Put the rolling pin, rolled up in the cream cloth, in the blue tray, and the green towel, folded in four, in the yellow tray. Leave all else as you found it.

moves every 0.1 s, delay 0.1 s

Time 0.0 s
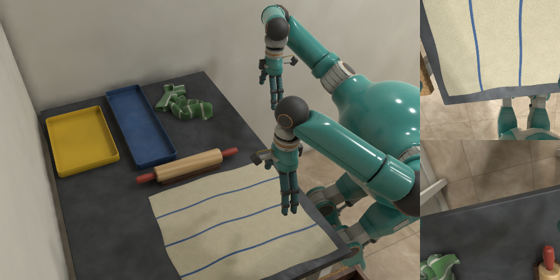C542 R552695525500600500524500403126t500425646i512574647m488574647e563661596 L544688412501600500476500597126t500575645i512426647m488426647e606655380

hold
R500498500 L500498500
R501493500e495501498 L501493500e496502498
R501487500e492499497 L501486500e494500497
R500482500e493494497 L500482500e495494499
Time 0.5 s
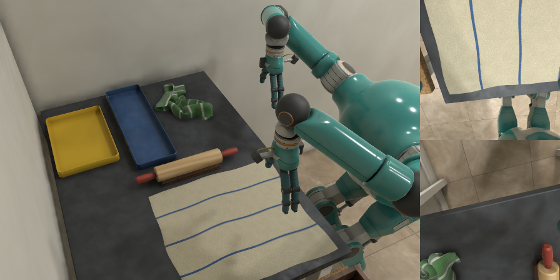C542 R553693525500600499525500403126t500425646i512574647m488574647e562661595 L544686412500600500476500597126t500575645i512426647m488426647e605655379

R500477500500500501500e494490496 L500477500e495490501
R500473500e494488494 L501473500500500501500e494488503
R500476500e496487495 L500475501e496487503
R500481500e498487497 L500481500e498486502
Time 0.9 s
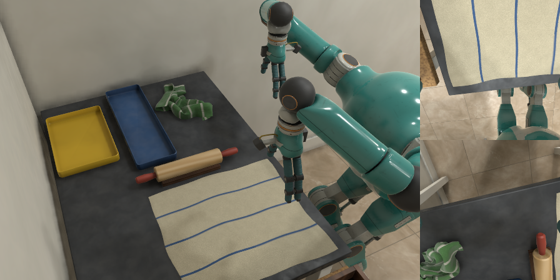C542 R553683525499600499525499403126t500425646i512574647m488574647e559657593 L545675412499600500476500597126t500575645i512426647m488426647e603652380

R500481500e498486498 L500482500e500483502
R500480500e498485497 L500480500e500480503
R500479500e499484497 L500478500e501479503
R500479500e499484497 L500479500e501479503
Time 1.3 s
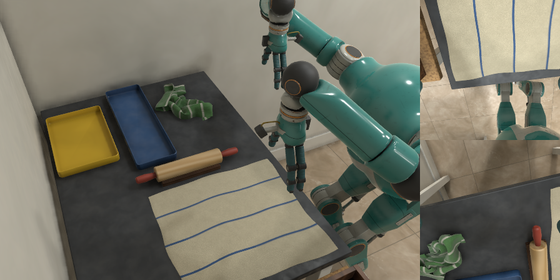C542 R553675525499600499525500403126t500425646i512574647m488574647e558651592 L545667412500600500476500597126t500575645i512426647m488426647e602644381

R500479500e499484498 L500479500e502479503
R500479500e500484498 L500479500e502479503
R500480500e500484498 L500480500e501480503
R500481500e501483499 L500481500e501480502
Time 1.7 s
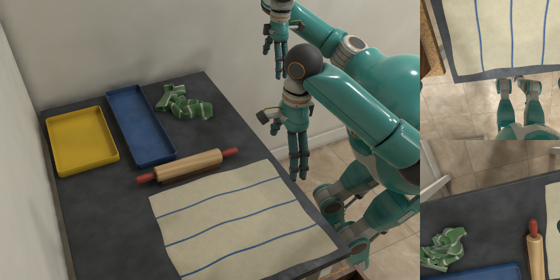C542 R553666525499600499525499403126t500425646i512574647m488574647e558644591 L545658412500600500476500597126t500575645i512426647m488426647e603635382

R500480500e503480500 L500480500e502478503
R500479500e504479500 L500479500e502479503
R500480500e503480500 L500481500e501481503
R500484500e504481501 L499485500e502481502
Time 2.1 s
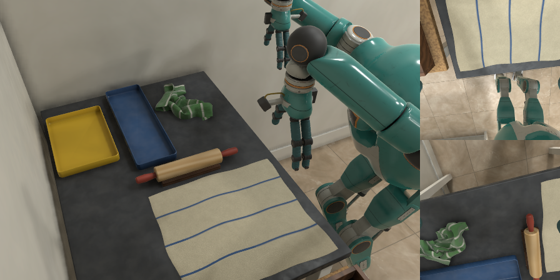C542 R553656525499600499525499403126t500425646i512574647m488574647e559636591 L545648412500600500476500597126t500575645i512426647m488426647e604626383

R499491500e505484502 L498491500500500499500e502484502
R498498500500500499500 L498498500
L499502500
hold
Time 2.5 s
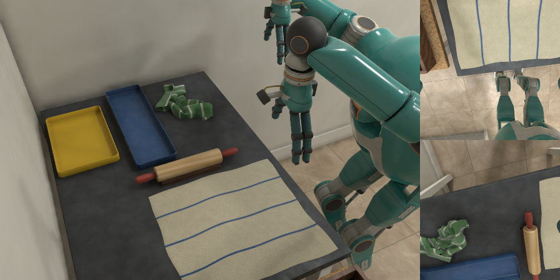C542 R552653525500600499524499403126t500425646i512574647m488574647e561629591 L544646412501600500476500597126t500575645i512426647m488426647e604620384

hold
hold
hold
B505502504
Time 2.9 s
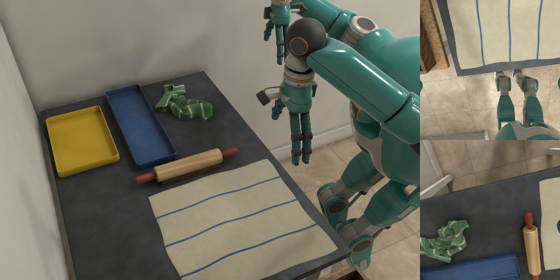C542 R552653525500600499524499403126t500425646i512574647m488574647e561630591 L544645412501600500476500597126t500575645i512426647m488426647e604620384

B516508512
B530515523
B542520532
B549524537
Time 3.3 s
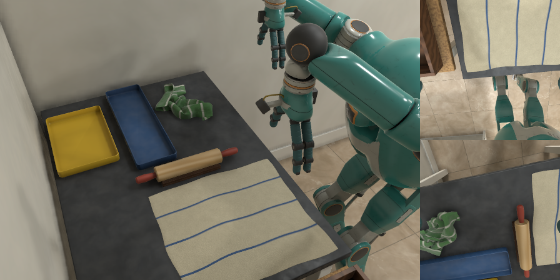C542 R544652514500600499529499404126t500425646i512574647m488574647e552630583 L542645401500600499471501596126t500575645i512426647m488426647e603620378

B551526539
L501499500 B548524537
B541520532
B530515523
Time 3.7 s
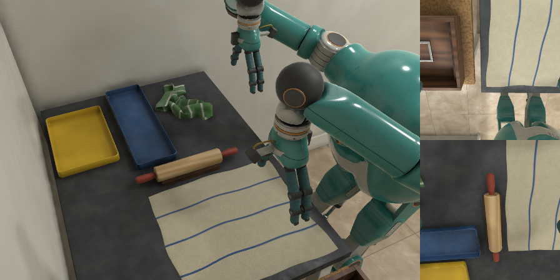C542 R524653484500600499540499408126t500425646i512574647m488574647e525630555 L535646371501600500461500592126t500575645i512426647m488426647e599620356

B516508512
hold
hold
hold
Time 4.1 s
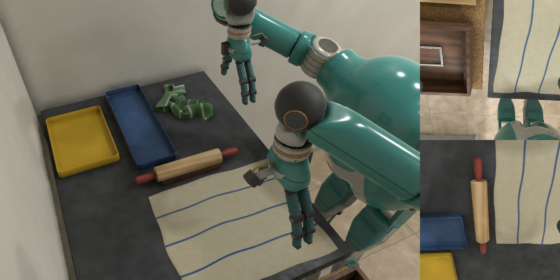C542 R519653475500600500543500410126t500425646i512574647m488574647e515630542 L533646362501600500458500591126t500575645i512426647m488426647e598620348

hold
hold
R500500499
hold
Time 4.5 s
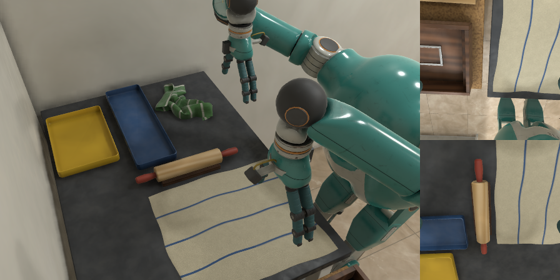C542 R520652476500600499543499410126t500425646i512574647m488574647e516630543 L534646364501600500458500591126t500575645i512426647m488426647e598620348

hold
hold
hold
R488517498t500508500i500492500m500492500e502500506 L515515503500486500500t500492500i500509500m500509500e520498490
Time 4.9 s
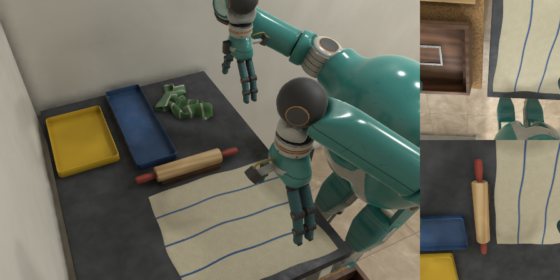C542 R520652476500600499543499410126t500425646i512574647m488574647e516630543 L534645364500600500458500591126t500575645i512426647m488426647e598620348

R477535495t500512500i500488500m500488500e504501510 L531530506500472500500t500488500i500512500m500512500e539495482
R473542494t500511500i500489500m500489500e500507507 L538536507500466500500t500489500i500511500m500511500e543500481
R472541494500501500500t500508499i500490499m500490499e496514502 L537536507501466500500t500491500i500511500m500511500e538506483
R471542495t500507500i500489500m500489500 L536536507501466500500t500493500i500511500m500511500
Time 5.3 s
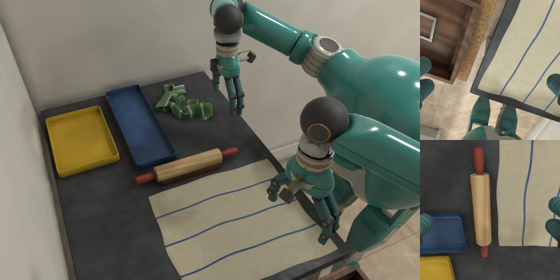C542 R511667474500600500542499409107t500437646i512561647m488561647e516631545 L546658366500600499426501567107t500563646i512439647m488439647e611619342

R472541495t500506500i500489500m500489500 L536535508501466500500t500494500i500511500m500511500
R473541494t500506500i500488500m500488500 L536536508500466500500t500494500i500511500m500511500
R473541494500501501500t500507500i500489500m500489500 L536536507500466499500t500494500i500511500m500511500
R472541494t500508500i500496500m500496500 L536536507501466499500t500493500i500511500m500511500
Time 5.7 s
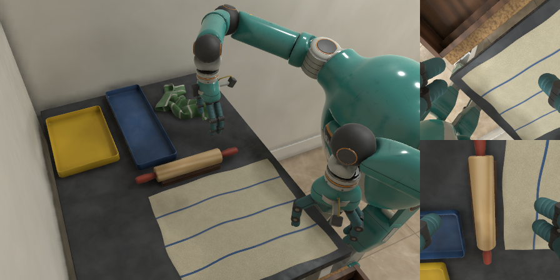C542 R498685471501600500541499409085t500445646i512547647m488547647e513639544 L562674370500600499403500523085t500555646i512452647m488452647e626624336

R472541494t500508500i500496500m500496500 L536536507501466500500t500492500i500511500m500511500
R472541494t500509500m500497500e494517490 L536536507501466500500t500491500i500512500m500512500
R474538495500501501500t500500499i500496500m500496500e495514490 L534533506500468500500t500491500i500512500m500512500
R484523497t500510499i500488499m500488499 L521520504500480500500t500491500i500512500m500512500
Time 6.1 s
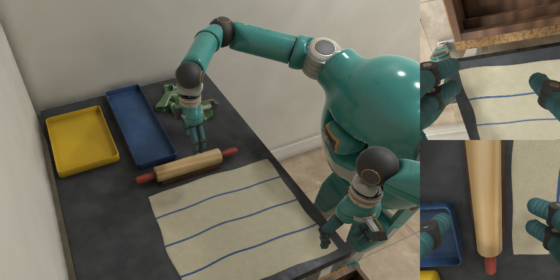C542 R486703468500600500541500409070t500455646i512542647m488542647e510648540 L578689373500600500404500473062t500545646i512466647m488466647e639629334

R495508499t500503500i500499500m500499500 Lt500490500i500506500m500506500
R500500500500500500500t500512499i500494499m500494499 L500500500t500488499i500506499m500506499
Rt500499500i500505500m500505500 Lt500488500
Lt500497499i500504499m500504499
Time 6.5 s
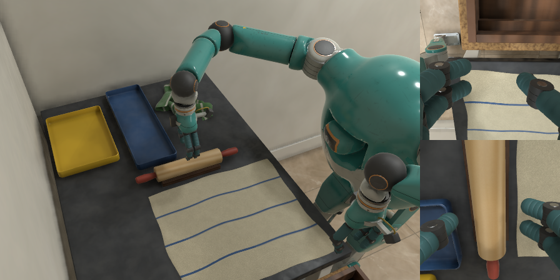C542 R483707468500600500540500408056t500463645i512536646m488536646e510650539 L581693374500600500408500462039t500532646i512476647m488476647e644630334

R500500500 Lt500489497i500510498m500510498
Lt500497499i500501500m500501500
R500509501 Lt500488497i500506498m500506498
R500524502 Lt500500501i500497501m500497501
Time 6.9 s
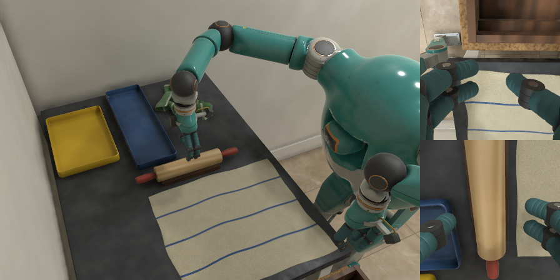C542 R483707468500600500540500408065t500459645i512540646m488540646e510650539 L581693374500600500408500462026t500524644i512481646m488481645e644630334

R500533502 Li500496501m500496501
R499530502 Lt500504502
R499525501 Li500497501m500497501
R500522500 L500500500500499500500
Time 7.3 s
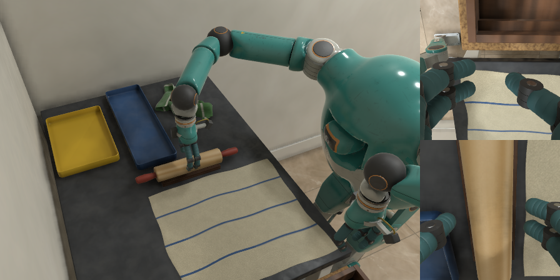C542 R483720469500600500540500408065t500459645i512541646m488540646e509655539 L581693374500600500407500462028t500524645i512478646m488478646e644630334

R501517500
hold
hold
hold
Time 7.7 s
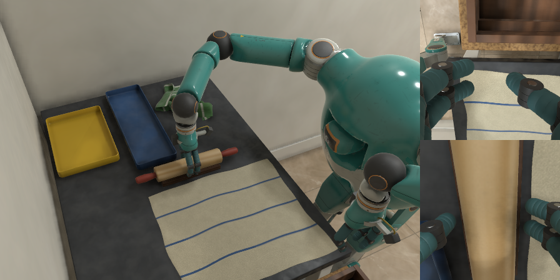C542 R483725469500600500540500408065t500459645i512541646m488540646e509659539 L581693374500600500408500461030t500524645i512477647m488477647e644630334

hold
Rt500504500i500496500m500496500
Rt500505500i500495500m500495500
Rt500505500i500495500m500495500
Rt500505500i500495500m500495500
Rt500505500i500495500m500495500
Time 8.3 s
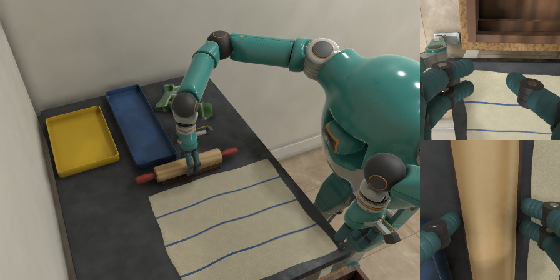C542 R483725469500600500540500408055t500463645i512536646m488536646e509659539 L581693374500600500408500461030t500524645i512477647m488477647e644630334

Rt500505500i500495500m500495500
Rt500505500i500495500m500495500
Rt500500501i500495500m500495500
Rt500503500i500498500m500498500
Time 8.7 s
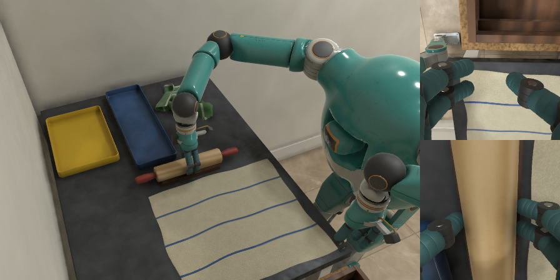C542 R483725469500600500540500408047t500468646i512531647m488531647e509659539 L581693374500600500408500461030t500524645i512477647m488477647e644630334

Rt500510498i500494499m500494499
Rt500518495i500490498m500490498
Ri500488497m500488497
R500499500t500518495i500486497m500486497
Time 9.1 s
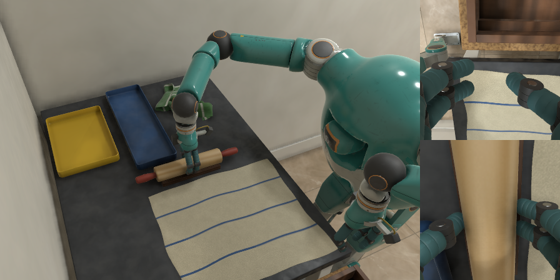C542 R483725469500600500540500408044t500469645i512531647m488531647e509659539 L581693374500600500408500461030t500524645i512477647m488477647e644630334

R500488499500499500500
R502476497500497500500
R510471489500490500500e499485495
R519472481500482500500
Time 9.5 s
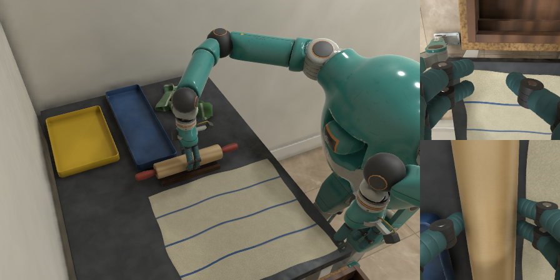C542 R484719468500600500543500410044t500469645i512530647m488530647e509657539 L581693374500600500408500461030t500524645i512477647m488477647e644630334

R528476472500473500500
R534480467500467500500
R537490463500465500500
R537498462500464500500
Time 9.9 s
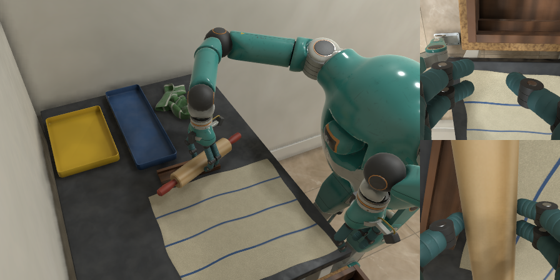C542 R497710456500600500577500436044t500469645i512530647m488530647e508653532 L581693374500600500408500461030t500524645i512477647m488477647e644630334

R537505461500463499500e496504463
R537508461500463499500e498505461
R537510461500463500500e500507459
R536510461499464500500e503508457
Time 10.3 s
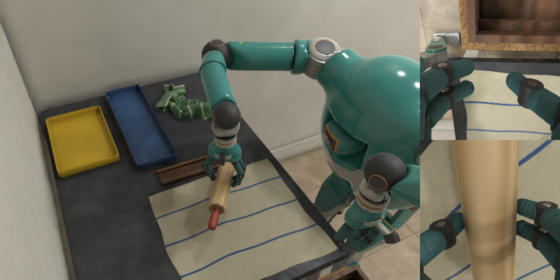C542 R511712441500600500598500479044t500469645i512530647m488530647e506655516 L581692374500600500408500461030t500524645i512477647m488477647e644630334

R535511464499466499500e505508460
R531512468500470499500
R523515479500479500500
R515516490499488500500
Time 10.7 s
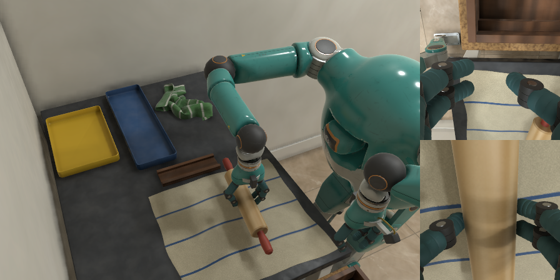C542 R526717426500600500596499530044t500469645i512530647m488530647e508658498 L581693374500600500408500461030t500524645i512477647m488477647e644630334

R509518498
R506518501500499500500
R503511502
R501503501
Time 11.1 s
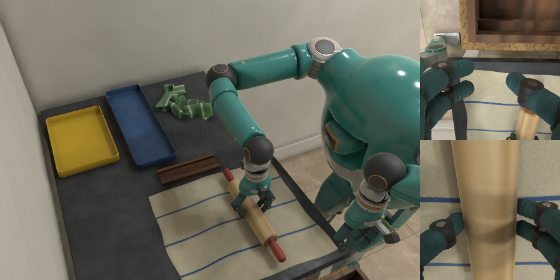C542 R531726423500600500592500540044t500469645i512530647m488530647e509663495 L581693374500600500408500461030t500524645i512477647m488477647e644630334

hold
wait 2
R500499500t500509498i500493499m500493499 L497506511
Rt500501500i500499500m500499500 L494512523
R500497500t500498500i500501500m500501500 L493515528
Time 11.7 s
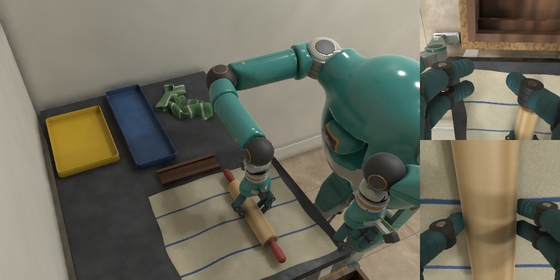C542 R532726423500600500592500540044t500469645i512531647m488531647e509664495 L581693376500600500408500461030t500524645i512477647m488477647e642630333

R500494500t500497500i500503500m500503500 L493515527
R500486500t500497500i500504500m500504500 L493515527
R501478501t500494500i500506500m500506500 L493515527
R503472506 L493514527
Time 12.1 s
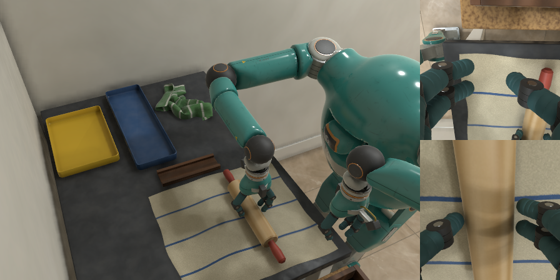C542 R531723423500600500592500540050t500466646i512533647m488533647e509662495 L578700387500600499408500461030t500524645i512477647m488477647e628629334

R507472513 L493514527501500500500e465499509
R516482526e495487520 L493514527
R524494538e495492526 L493514527
R527501545 L493514527500499500500
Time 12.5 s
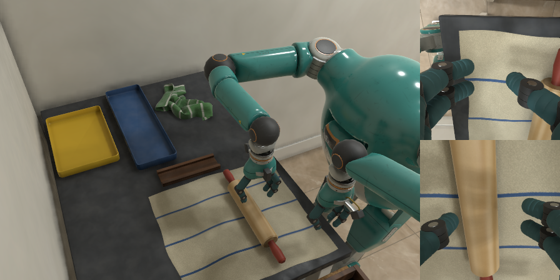C542 R534713427500600500592500540059t500461646i512538647m488538647e508656500 L575706398500600500408500461030t500524645i512477647m488477647e612629337

R529505548 L493515527
R530505549 L493515527
R528505545 L493514525
R517503528 L496508516
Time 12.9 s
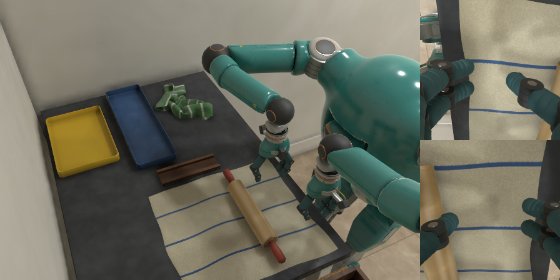C542 R547714450500600500592501540060t500461646i512538647m488538647e506656513 L571713411500600500408500460030t500524645i512477647m488477647e595632344

R506501510
R501500500
L500500499
hold
